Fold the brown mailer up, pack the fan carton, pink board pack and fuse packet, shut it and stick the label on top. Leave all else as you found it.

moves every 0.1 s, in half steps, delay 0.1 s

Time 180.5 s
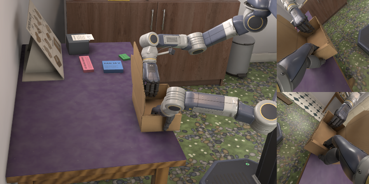C530 R535708607499600500513500401004t516533624i524551625m504552624r487553621l472553610e588674676 L546711547501600500519500402004t514451623i521432624m505431624r488431622l473430609e621664505

R511488504500498498500 L522496511498496498500
R520488510498496500500 L536496516500494500500
R528494514498496500500 L541496519500494502500e530512484
R526498512498496500500 L537498518500494500500e526508485
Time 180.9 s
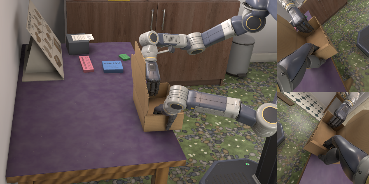C530 R536707608500600500515500401004t516533624i524551625m504553625r487554621l472553610e588675677 L549711549502600499521499402004t514450623i521432625m505431624r488431622l473430609e624666503

R517498508 L522500513
R506500501500500500500 L507500506500498500500
hold
hold
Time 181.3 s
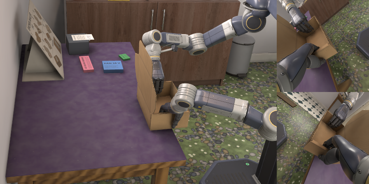C530 R539706610500600500518500402004t515533624i524551625m504553625r487554621l472554610e590676679 L554710551502600499524499403004t514450623i521432625m505431624r488431622l473430609e628667501

hold
B506495500
R502498498 B517486500
B528477501
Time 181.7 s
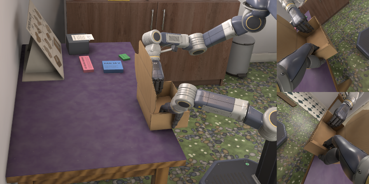C530 R539706610500600500518501402004t515533624i524551625m504553625r487554621l472554610e589676679 L554710551502600499524499403004t514450623i521432625m505431624r488431622l473430609e627667501

B537470501
B543465501
B546463501
B544464501
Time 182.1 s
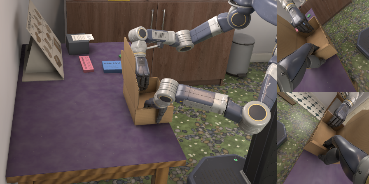C530 R521707619500600500518500402004t515533624i524551625m504553625r487554621l472554610e572676688 L536710560502600499524499403004t514450623i521432625m505431624r488431622l473430609e610667510

Lt503476487i499513496m500506498 B539468501
B531475501
B522483501
B510492500
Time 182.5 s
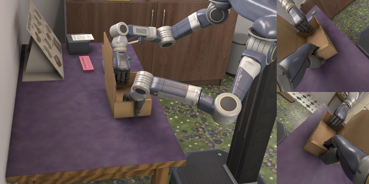C530 R501707629500600500518500402004t515533624i524551625m504553625r487554621l472554610e552676698 L516710570503600499524498403004t514450623i520432624m505431624r488431622l473430609e591667520

hold
hold
hold
hold
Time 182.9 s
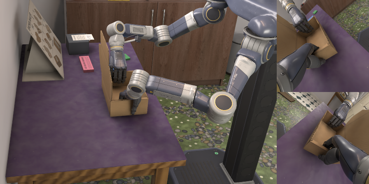C530 R499706630500600500518500402004t515533624i524551625m504553625r487554621l472554610e549676699 L515710571502600499524499403004t514450623i520432624m505431624r488431622l473430609e589667521

hold
hold
hold
hold
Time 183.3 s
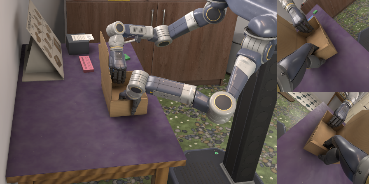C530 R498707630500600500518500402004t515533624i524551625m504553625r487554621l472554610e549676699 L514710571502600499524499403004t514450623i520432624m505431624r488431622l473430609e588667521

hold
R502506500500500500500 L502506500
R502514500 L502514500
R502510500
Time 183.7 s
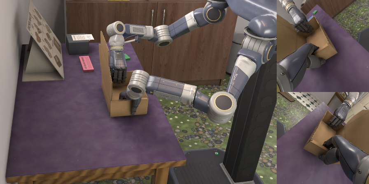C530 R499707630500600500519500402004t516533624i524551625m504553625r487554621l472554610e549676699 L514711571502600499524499403004t514450623i520432624m505431624r488431622l473430609e588668521

hold
hold
L500500500500500500500
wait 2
Rt504531486i496488494m501493496
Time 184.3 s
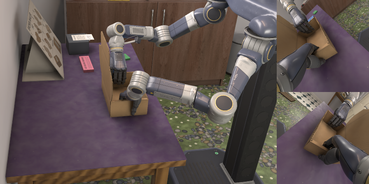C530 R499708630500600500519500402004t515533624i524551625m504553625r487554621l472553610e549677699 L514711571502600500524500403004t513450623i520432624m505431624r488431622l473430609e589668522

L502500500
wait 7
Rt503525491i500490495m500494497l500497499 Lt503481491i500510497m500505498
Rt501510497i500496498m500498499r500499500l500499500 L502504500t501492497i500504499m500502499r500502500
Rt500499500i500501500m500501500r500501500l500501500 L500508500498500500500t500501500i500499500m500499500r500499500l500499500
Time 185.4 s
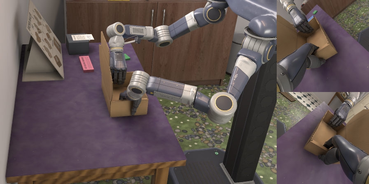C530 R499708630500600500519500402004t515533624i520552624m505553624r487554621l472553610e549677699 L514711571502600500524499403004t513451623i520432624m504431624r487431622l473430609e589668522

Rt500498500i499502500m500502500r500502500l500502500 Lt500502500i500498500m500498500r500498500l500498500
Rt500498500i500503500m500503500r500504500l500502500 Lt500503500i500497500m500497500r500496500l500496500
Rt500497499i500504500m500504500r500505500l500505500 Lt500503500i500496500m500496500r500496500l500495500
Rt500491500i500513501m500512501r500512500l499516500 L502500498t500522501i500487501m500489501r500490500l500491500
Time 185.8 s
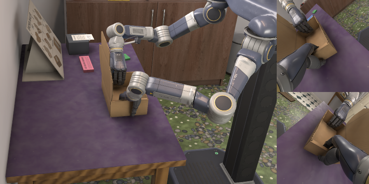C530 R499708630500600500519500402010t515530624i520555624m505556624r487557621l472556610e549677699 L514712571502600499524499403010t513454623i520429624m504428624r487427622l473427609e588668522

Rt500487500i500516501m500514500r500516501l500516500 Lt501523501i500484501m500489501r500493500
Rt500492500i501515500m499513500 Lt501520501i501484501m500490501r500498500l500497500
Ri501509500m499509500r500507500l501508499 L502502502t501510500i501488500m500493501r500503500l500503500
Rr500503500 Lt501505500m499494501r500505500
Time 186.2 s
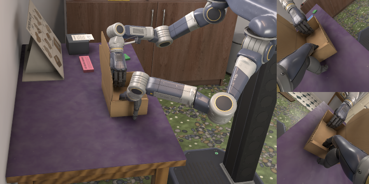C530 R499708630500600500518500402037t515519624i521572625m504571625r487573622l472572610e549677699 L514712571502600499524499403046t514477625i521413625m504418625r487421622l473420609e589668522

hold
Li500506500m499494501
Lt500501500i500510500
Li500511500m500494501
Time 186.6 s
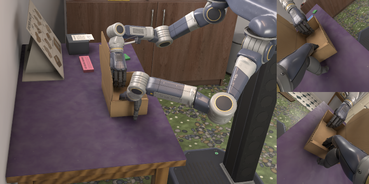C530 R499708630500600500518500402041t515519624i521574625m504574625r487575622l473577609e549677699 L514712571502600499524499403050t515480624i521412625m504416625r487425622l473423609e589668522

Li500509500
Li500508500
Li500505500
Li500503500
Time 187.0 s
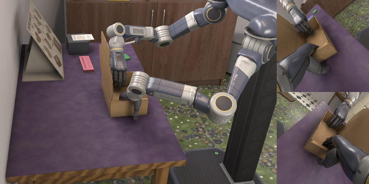C530 R499708630500600500518500402041t515519624i521574625m504574625r487575622l473577609e549677699 L514712571502600499524499403046t515481624i521424625m504415625r487425622l473423609e589668522

Li500502500
hold
Lm500496501
hold
hold
Li500499500m500497502
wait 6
Lm500497500
hold
hold
hold
hold
hold
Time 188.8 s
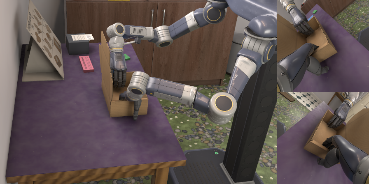C530 R499708630500600500518500402041t515519624i521574625m504574625r487575622l473577609e549677699 L514712571502600499524499403045t515481624i521426625m504415625r487425622l473423609e589668522

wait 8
Lm500498501
hold
hold
hold
hold
hold
hold
R502496500 L502500500
R502478500 L502482500
R502458500 L502460500
R502442500 L502442502m500502500
R502436500 L502436502m500505499
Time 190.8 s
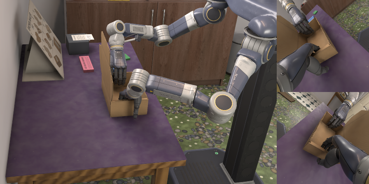C530 R499704630500600500518500402041t515519624i521574625m504574625r487575622l473577609e548675699 L514708571502600499524499403046t515481624i521426625m504413626r487425622l473423609e588667521

R502430500 L502430500m500507499e486464491
R501428504 L504428499502498500500m500507499e488462487
R495452534 L520446482503486503500m500507500
R487484569 L541470462505472505500m500505500
